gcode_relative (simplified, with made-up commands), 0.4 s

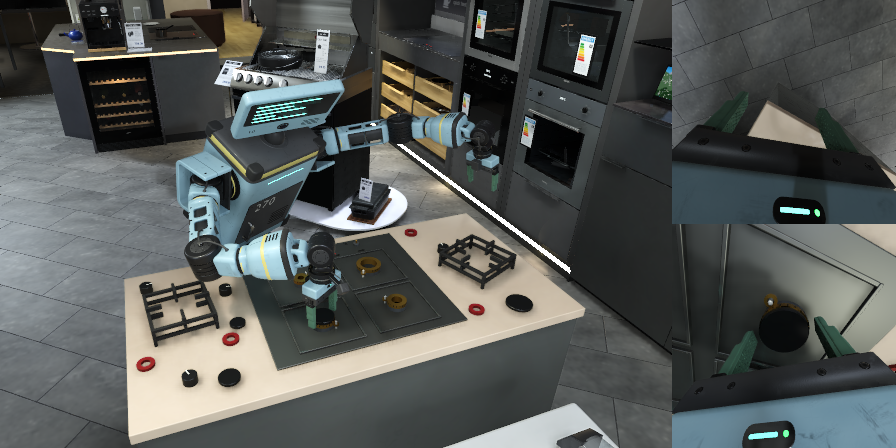R 586 -298 908, 0 0 -100, 7 -100 0, 81. L 620 575 997, 4 20 -98, 98 -19 0, 95. Base. Camera 1318 -1127 1812, -55 67 -49, 77 64 0

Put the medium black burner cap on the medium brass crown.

T1 G91 G1 X-2.1 Y-17.9 Z17.8 A0.0 B-0.4 C0.0 S80.9
